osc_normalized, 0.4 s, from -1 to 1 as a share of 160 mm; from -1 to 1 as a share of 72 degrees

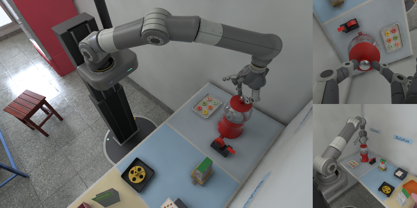R 694 360 310, -1 0 -100, -89 45 0, 32, tips 0 -29 176, 30 125 157, 0 27 178, -30 122 159. Base. Camera 844 -280 1012, -49 37 -79, 70 71 -10

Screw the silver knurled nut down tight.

[0.000, 0.000, 0.000, 0.000, 0.000, 0.000, 0.86, 0.000, 0.070, -0.017, 0.000, -0.015, 0.016, 0.000, -0.104, -0.030, 0.000, -0.008, 0.007, 0.000, 0.000, 0.000]
